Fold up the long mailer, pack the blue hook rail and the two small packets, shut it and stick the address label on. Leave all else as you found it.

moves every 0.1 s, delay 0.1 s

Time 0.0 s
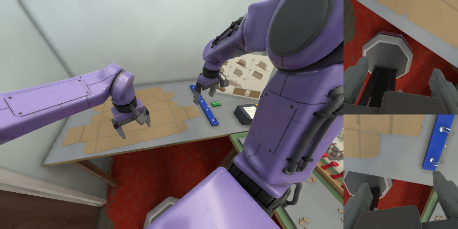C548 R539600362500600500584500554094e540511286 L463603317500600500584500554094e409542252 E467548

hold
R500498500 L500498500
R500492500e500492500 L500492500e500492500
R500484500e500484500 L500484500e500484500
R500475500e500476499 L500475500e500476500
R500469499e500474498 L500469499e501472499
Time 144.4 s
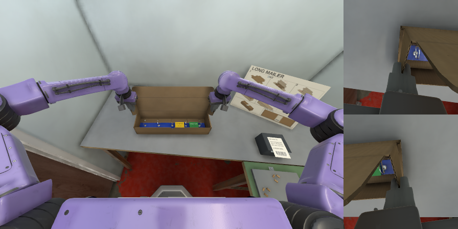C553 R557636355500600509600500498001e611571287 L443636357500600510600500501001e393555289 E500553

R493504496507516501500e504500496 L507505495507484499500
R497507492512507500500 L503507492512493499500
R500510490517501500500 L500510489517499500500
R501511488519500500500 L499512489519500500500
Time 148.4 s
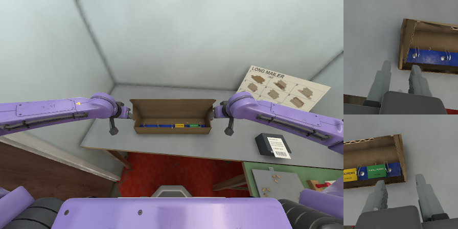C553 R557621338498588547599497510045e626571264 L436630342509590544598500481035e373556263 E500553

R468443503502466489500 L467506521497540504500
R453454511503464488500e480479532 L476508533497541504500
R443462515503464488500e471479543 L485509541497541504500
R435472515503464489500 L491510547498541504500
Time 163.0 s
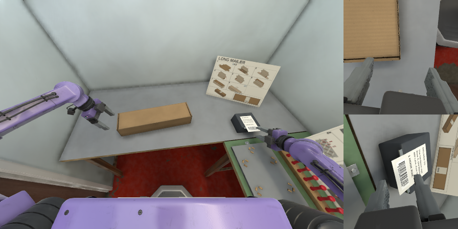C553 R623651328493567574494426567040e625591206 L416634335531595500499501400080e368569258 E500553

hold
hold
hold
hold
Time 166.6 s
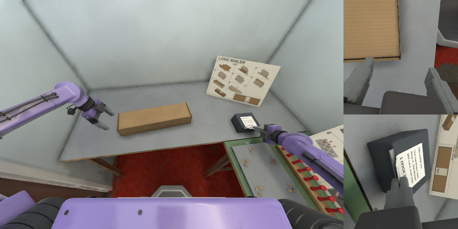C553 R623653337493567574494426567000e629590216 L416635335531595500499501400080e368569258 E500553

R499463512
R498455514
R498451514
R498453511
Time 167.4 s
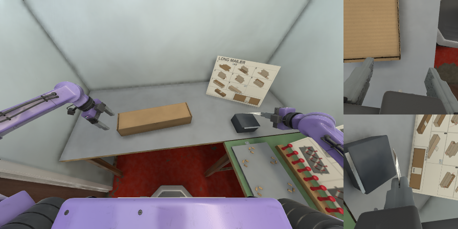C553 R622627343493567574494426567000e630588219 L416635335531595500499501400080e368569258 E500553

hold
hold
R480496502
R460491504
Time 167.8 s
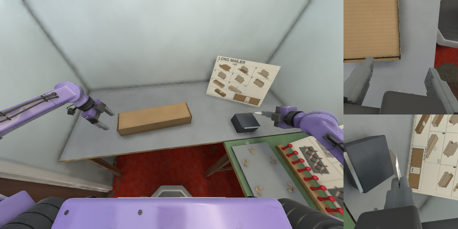C553 R621627343493567574495426567000e630588219 L416635335531595500499501400080e368569258 E500553

R440486506
R432485507
R428485507
R428486506500499500500
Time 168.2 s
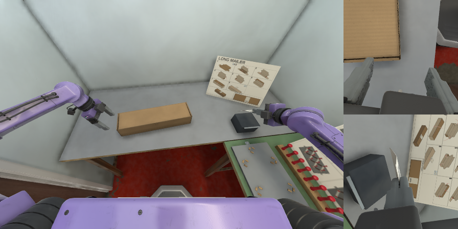C553 R603623346494567574494426567000e632585226 L416635335531595500499501400080e368569258 E500553

R428488505500498500500
R427489505500497500500
R426491505
R426492505500498500500
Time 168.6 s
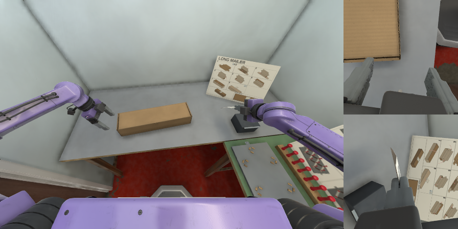C553 R577618348492567574493426567000e632579243 L416635335530595500499501400080e368569258 E500553

R426493505500498500500
R426494505500497500500
R426496505
R426498505500498501500e460477567
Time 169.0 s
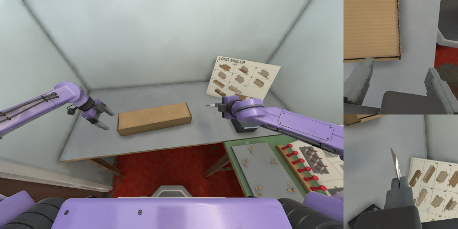C553 R552616350491567574491426566000e625569266 L416635335530595500499501400080e368569258 E500553

R426500506500498501500e453480564
R426501507500497501500e448485559
R427503508e443487554
R427506508500497500500e438491549
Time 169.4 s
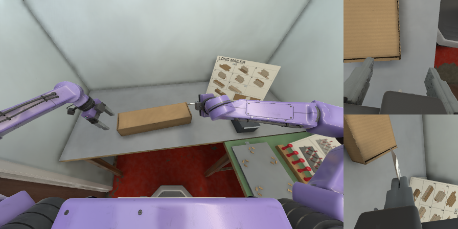C553 R526616352489567573489426566000e608562287 L416635335530595500499501400080e368569258 E500553

R428510509500497500500e436496543
R428512511e435501537
R429515513500497501500e435508531
R431518514e436513525
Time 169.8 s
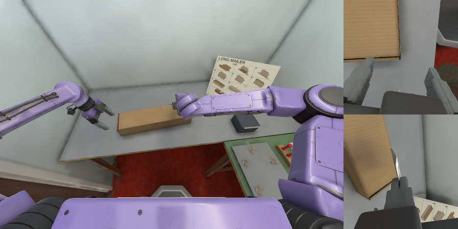C553 R501619356487567573488426566000e585562301 L416635335530595500499501400080e368569258 E500553

R437521515501497501500e440516519
R446523515e447518513
R466528510e464519508
R485534504e480521505
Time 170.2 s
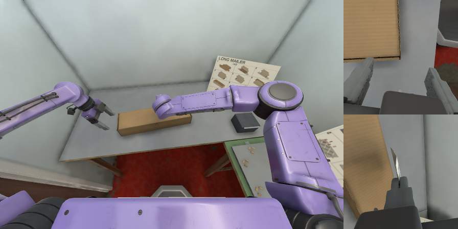C553 R480627361485567573486426565000e566568307 L416635335531595500499501400080e368569258 E500553

R499536497e494520503
R504534493
R504531489502500501500
R504530487503500501500
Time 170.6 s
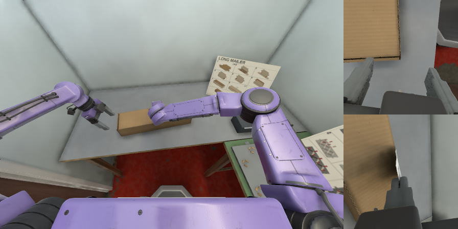C553 R478640359484566573487425565000e564574308 L416635335531595500499501400080e368569258 E500553

R503528487505500501500
R503526490505500501500e498518501
R502523494506500501500e497518500
R502518497505500501500e496516500
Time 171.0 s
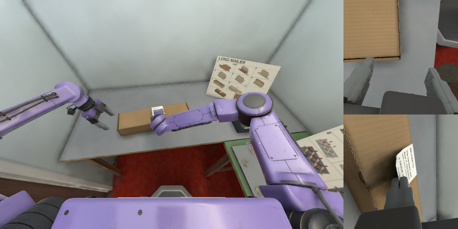C553 R479648356484562577487422561000e563579308 L416634335531595500499501400080e368569258 E500553

R501511499504500501500e498509500
Re498503500
hold
R500502500
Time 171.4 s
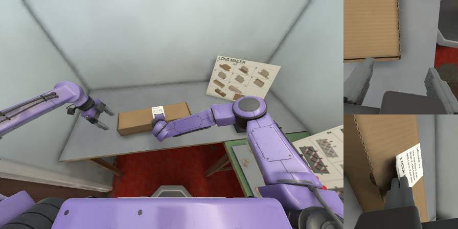C553 R479651355483558580488419557000e563581308 L416634335531595500499501400080e368569258 E500553

hold
hold
R500500499500500500500
R501499499501500500500
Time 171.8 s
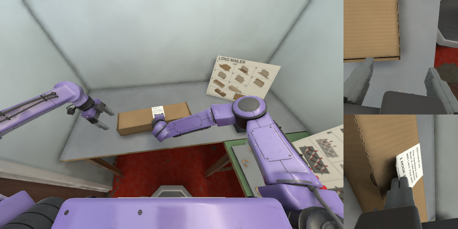C553 R479651355483558580488419557000e563581308 L416634335531595500499501400080e368569258 E500553

R501498497
R501498496
R501499496
hold
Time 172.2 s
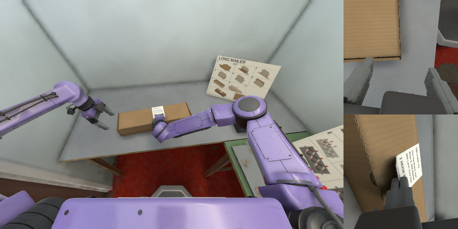C553 R479651354483557580488418556000e563581308 L416634335531595500499501400080e368569258 E500553

hold
R500500499
hold
hold
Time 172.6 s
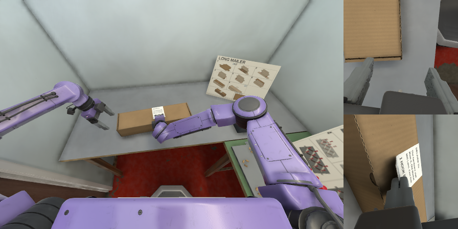C553 R479651354483557580488418556000e563581308 L416634335531595500499501400080e368569258 E500553

hold
R500497501500500500514
R500496502500500500512
R500497501499500500500
R501500498498500500500
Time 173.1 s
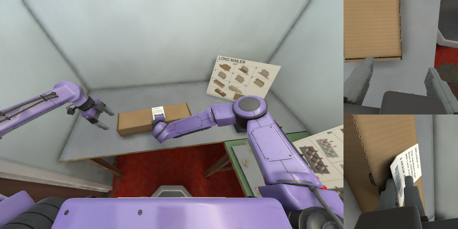C553 R479650355483557580488418556015e563580308 L416634335531595500499501400080e368569258 E500553

R502501490497500499500
R504501483496500499500e504500500
R505501477493500498500e506498500
R506500477489500498500e508496500
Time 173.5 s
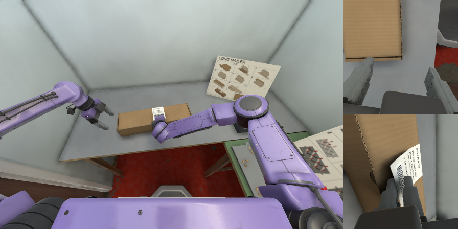C553 R480650350484561577487421560013e564579308 L416634335531595500499501400080e368569258 E500553

R504497485481500496500e506488500 Le500497500
R502495495473500494488e503485500 Le500498500
R498493510467500492500e495488500
R495495520464500492500e484498501
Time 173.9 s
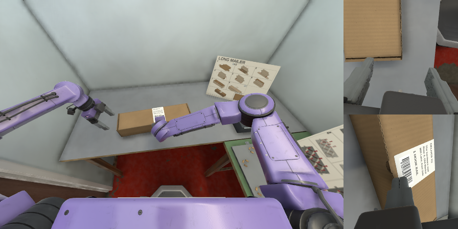C553 R481650346488578562484437576000e565576308 L416634335531595500499501400080e368569258 E500553

R493504524465500493500e474509501 Le500497499
R494514522468500494500e467518500
R496519514478500497500e474519499
R498517507e485516499
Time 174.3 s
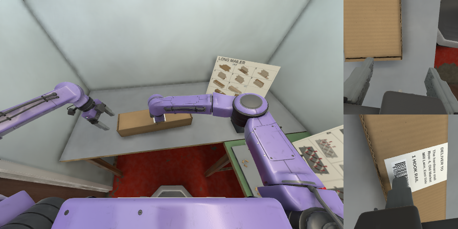C553 R479652354496596526480474594000e556581308 L416635335531595500499501400080e368568258 E500553

R500512502497500500500
hold
R501504500
R501503500
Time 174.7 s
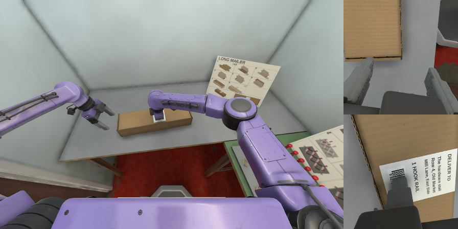C553 R479655355496598520480479596000e554583308 L416634335531595500499501400080e368568258 E500553

R501498500
R500493503
R498491515
R495492526
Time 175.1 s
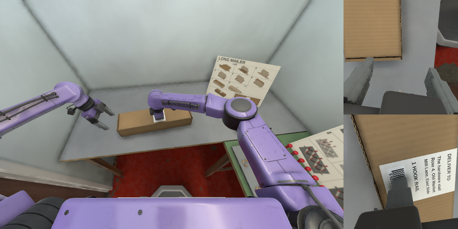C553 R479654355496598520480480596000e554582308 L416635335531595500499501400080e368568258 E500553

R494501528
R495509520
R498511510
R500507504
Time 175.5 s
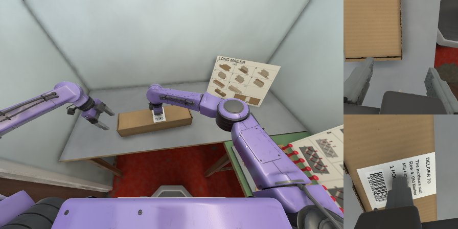C553 R477655364496598520480480596000e547584307 L416635335531595500499501400080e368568258 E500553

hold
R501503502
R501498502
R500493504e500500500
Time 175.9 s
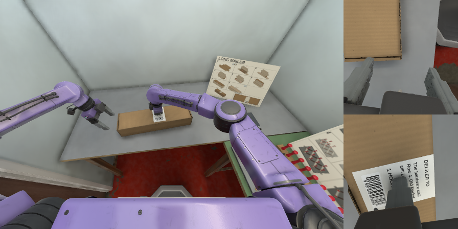C553 R477655364496598520480479596000e547584307 L416634335531595500499501400080e368568258 E500553

R498491515
R495493524
R494501525
R495509519
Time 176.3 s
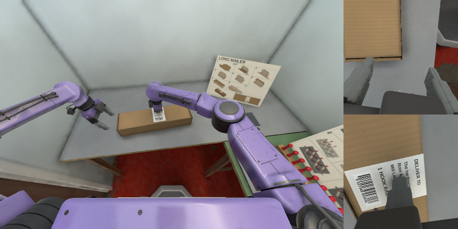C553 R476652370496598520480480596000e540585305 L416634335531595500499501400080e368568258 E500553

R497510510
R500507505
hold
R501503501
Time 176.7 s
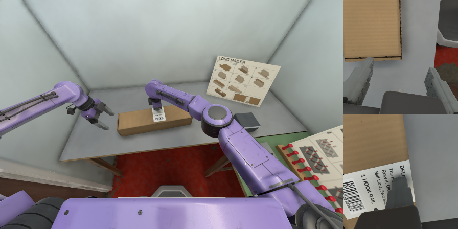C553 R475654373496598520480479596000e536587304 L416634335531595500499501400080e368568259 E500553

R500498501
R501492501
R501483499
R502474495
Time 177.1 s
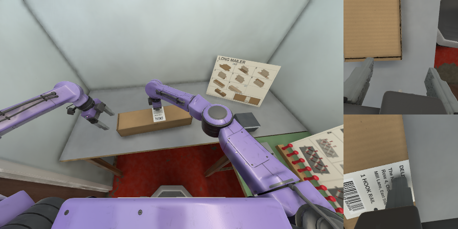C553 R475652373496598520480479596000e537585304 L416634335531595500499500400080e368568258 E500553

R502465489e520482507
R504463486
R503472488
hold
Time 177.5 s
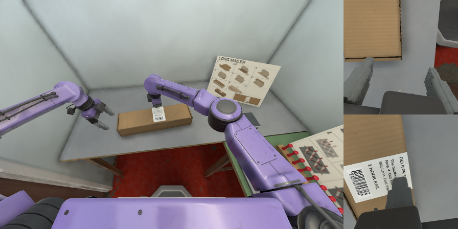C553 R476642370496598521480479596000e544579306 L416634335531595500499501400080e368568258 E500553

hold
hold
hold
R516495501500500500540 L500500500500500500514
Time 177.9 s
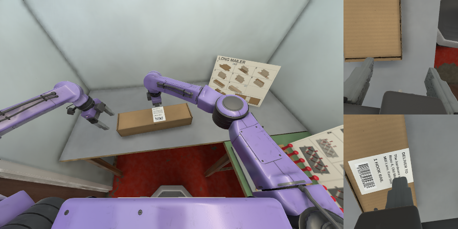C553 R476640369496598520480479596000e545578306 L416634335531595500499501400080e368568258 E500553

R534490502500500500540
R552485504500500500540e552488506
R559484503500500500540e557492503 L502499500
R562483503499500500540 Le499503499
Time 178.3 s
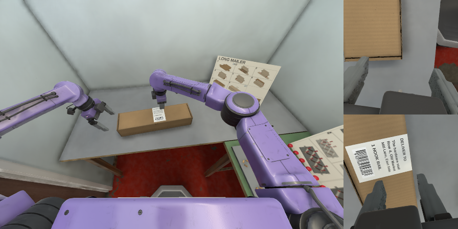C553 R487637370496598521480479596064e559575308 L416635335531595500499501400094e368568258 E500553

R561483503499500500516
R552485502
R540488502
R524493500
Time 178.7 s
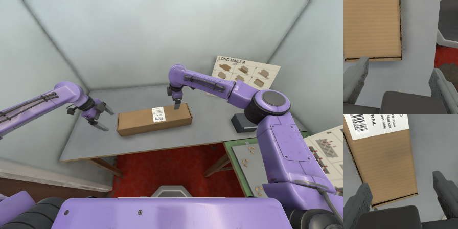C553 R507631371495598521480479596094e576573306 L416634335531595500499500400094e368569258 E500553

hold
hold
hold
hold
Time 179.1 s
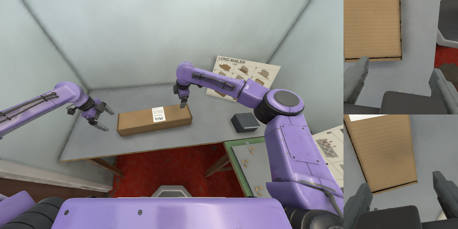C553 R511630371496598520480479596094e578572305 L416635335531595500499501400094e368569258 E500553

R500500500
hold
hold
hold
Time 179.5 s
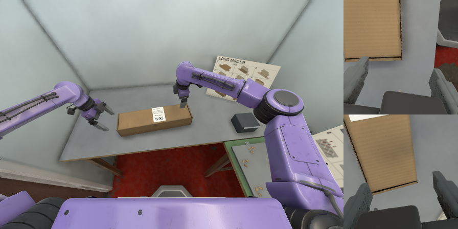C553 R511630371496598520480480596094e577572306 L416634335531595500499501400094e368569258 E500553

hold
hold
hold
hold
